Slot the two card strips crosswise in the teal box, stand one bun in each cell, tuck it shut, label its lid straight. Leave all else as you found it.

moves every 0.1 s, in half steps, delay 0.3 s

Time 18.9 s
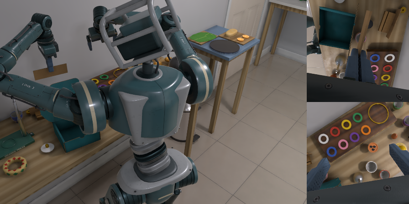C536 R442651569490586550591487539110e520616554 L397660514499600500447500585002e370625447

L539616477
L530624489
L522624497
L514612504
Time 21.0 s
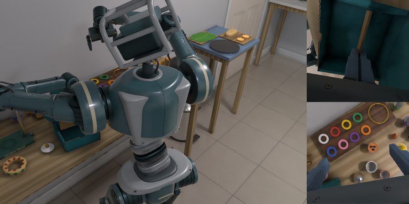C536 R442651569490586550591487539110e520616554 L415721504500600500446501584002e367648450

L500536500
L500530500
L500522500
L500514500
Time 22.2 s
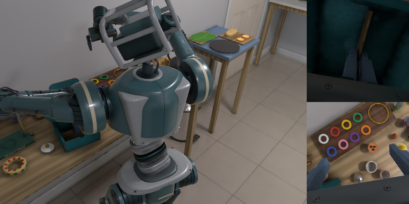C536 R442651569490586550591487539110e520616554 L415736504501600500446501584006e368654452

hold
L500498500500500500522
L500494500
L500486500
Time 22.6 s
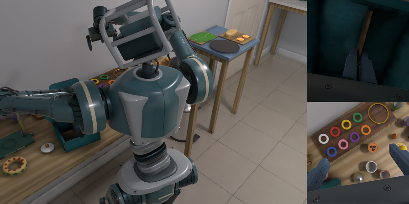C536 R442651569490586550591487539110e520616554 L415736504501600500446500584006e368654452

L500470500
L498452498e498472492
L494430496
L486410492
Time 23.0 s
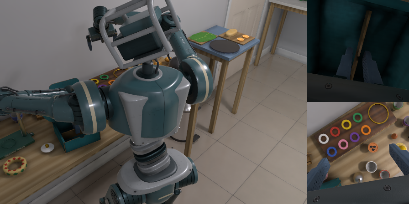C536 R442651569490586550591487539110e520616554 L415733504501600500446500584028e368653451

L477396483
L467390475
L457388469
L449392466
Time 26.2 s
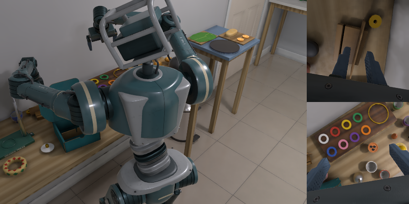C536 R442651569490586550591487539110e520616554 L357726547500600500448500585028e378655477

L500522500
L500514500
L500506500
hold
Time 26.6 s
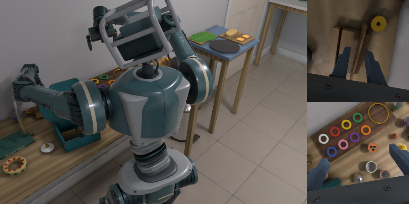C536 R442651569490586550591487539110e520616554 L357734547500600500448500585028e379659479

L500500500500500500472
hold
hold
hold
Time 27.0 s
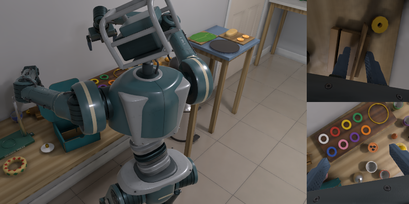C536 R442651569490586550591487539110e520616554 L357735547500600500448500585028e379659479

hold
hold
hold
hold
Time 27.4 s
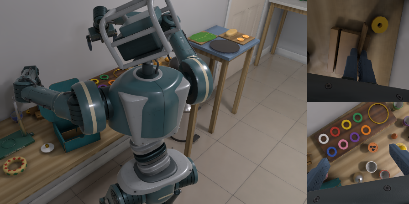C536 R442651569490586550591487539110e520616554 L357735547500600500448500585002e379659479

L500496500e500490500
L500488500
L500474500
L500460498
L498440492500504500500
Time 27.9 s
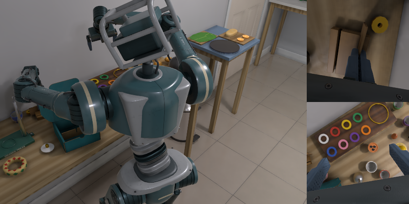C536 R442651569490586550591487540110e520616554 L357734547500600500448500585002e379657479

L493424482500510500500
L489410466500518500500
Re500500500 L488404452500524500500e472450441
L490402438500532498500e474448429
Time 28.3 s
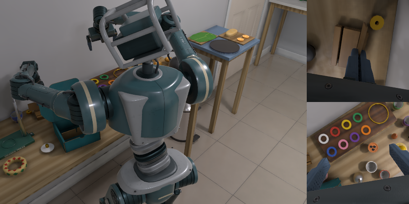C536 R442651569490586550591487539110e520616554 L356724546500600500450500587002e376652474

L494404430498536498500
L500404424498538498500
L507406422498538498500
L519410421498538498500
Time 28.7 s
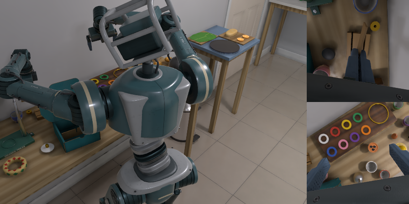C536 R442651569490586550591487539110e520616554 L354704535500600500468500595002e370641460

L531416421500538500500
L545424420500538500500
L559436420498538498500
L576458428498538498500e504498438
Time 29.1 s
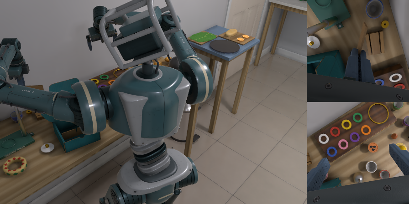C536 R442651569490586550591487539110e520616554 L356684518500600500496500600002e367637442

L588478435498538498500e506502442
L596504449498538498500
L601530463498538498500
L599552481498540498500
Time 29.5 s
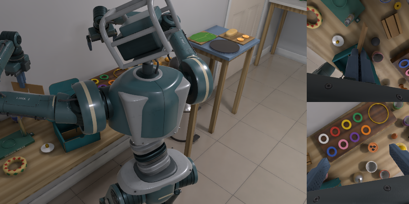C536 R442651569490586550591487539110e520616554 L370672501500600501524500597002e367636428

L594570495500538498500
L586584511500538498500
L579590523500538498500
L567596534500538500500e492508564
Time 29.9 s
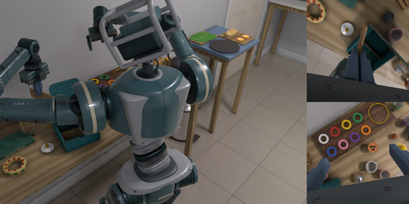C536 R442651569490586550591487539110e520616554 L390679494500600500550500586002e368639425

L557598540500538500500e492510570
L545588541500534498500e498514574
L533574539502528498500
L521552531502520500500
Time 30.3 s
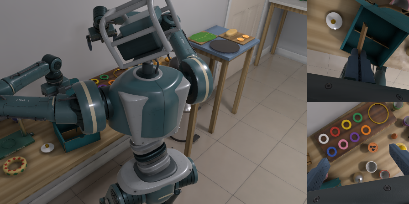C536 R442651569490586550591487539110e520616554 L406699498500600499572501569002e366641438

L513532520502512500500
L504516510
L500506502500502500500
L500500500
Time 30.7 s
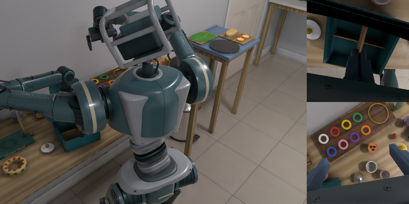C536 R442651569490586550591487539110e520616554 L413713505501600499584500554002e367645448

hold
hold
L498506502
L496512504
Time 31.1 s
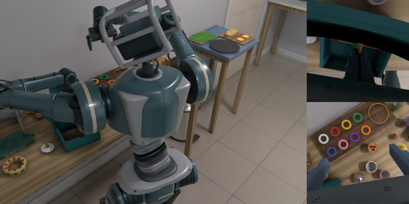C536 R442651569490586550591487539110e520616554 L413714506501600500585500553002e367645449

L496520506
L496524508500498500500
L496528508
L498528504
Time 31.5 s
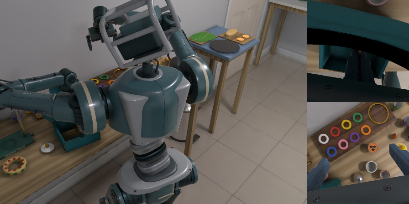C536 R442651569490586550591487539110e520616554 L413716506501600500585500553002e367646449

L498524502
L500522500
L500520500
L500520500
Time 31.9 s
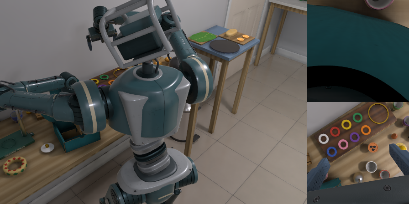C536 R442651569490586550591487539110e520616554 L412721508501600499584500554002e367648451

L500522500
L500524500
L500528500
L500530500
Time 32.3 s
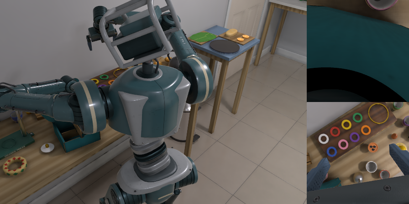C536 R442651569490586550591487539110e520616554 L412726508501600499584500554002e368650452

L500530502e500506506
L500528500e502504510
L500524500
L500520500
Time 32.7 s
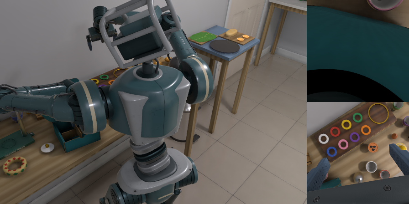C536 R442651569490586550591487539110e520616554 L412731508501600499584500554002e368652453

L500518500
L500518500
L500522500
L500524500
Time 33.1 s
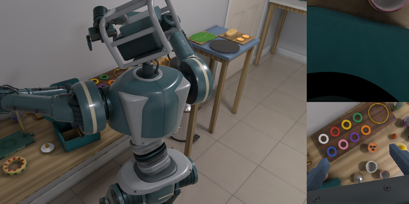C536 R442651569490586550591487539110e520616554 L412735508501600500584500554002e368653454

L500522500
L500518500
L500512500
L500508500
L500504500
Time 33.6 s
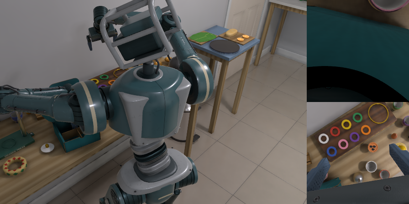C536 R442651569490586550591487539110e520616554 L412735508500600500584500554002e368654454

L500502500
hold
hold
L500502500500500500526
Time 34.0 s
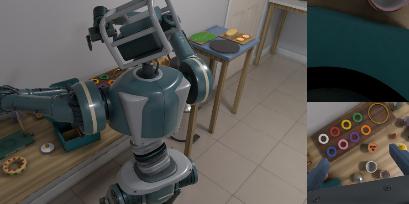C536 R442651569490586550591487539110e520616554 L412735508500600500584500554002e368654454

hold
hold
hold
hold
hold
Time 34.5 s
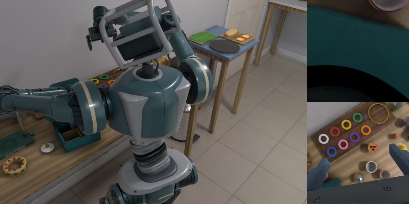C536 R442651569490586550591487539110e520616554 L412736508500600500584500554023e368654454

L500498500
L500494500
L500486500
L500472500
L502458500498504498500
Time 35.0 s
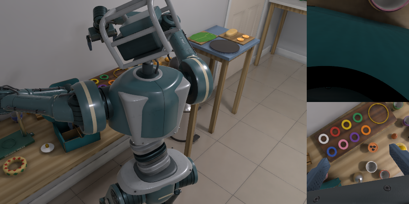C536 R442651569490586550591487539110e520616554 L412735508500600500584500554028e368653454

L504444500500508498500
L506442498500518500500
L510448496500528500500
L516460495498540500500e500478506
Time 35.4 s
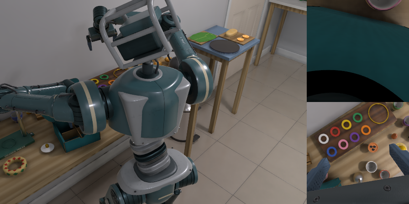C536 R442651569490586550591487539110e520616554 L413726508501600500586499551028e368650452

L520472495498548500500e502482508
L522478495500554500500e502484510
L522482493498556500500
L522480493498556500500
